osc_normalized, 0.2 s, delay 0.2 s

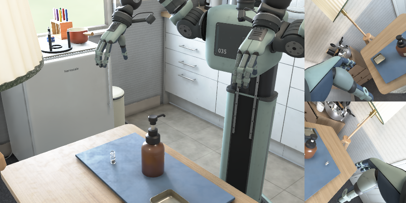R 524 -205 1099, 0 0 -100, 100 0 0, 81, tips 13 -10 103, 18 89 104, 3 90 105, -11 90 102. L 515 227 1139, 0 0 -100, -100 0 0, 81, tips 13 10 103, 18 -89 104, 3 -89 105, -11 -90 102. Base. Camera 1261 539 1417, -71 -57 -40, -63 78 0

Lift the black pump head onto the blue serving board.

[-0.001, 0.011, -0.002, 0.000, 0.000, 0.000, -1.00, 0.000, 0.000, 0.000, 0.000, 0.000, 0.000, 0.000, 0.000, 0.000, 0.000, 0.000, 0.000, 0.003, 0.007, -0.003, 0.000, 0.000, 0.000, -1.00, 0.000, 0.000, 0.000, 0.000, 0.000, 0.000, 0.000, 0.000, 0.000, 0.000, 0.000, 0.000, 0.210, 0.265, -0.107]
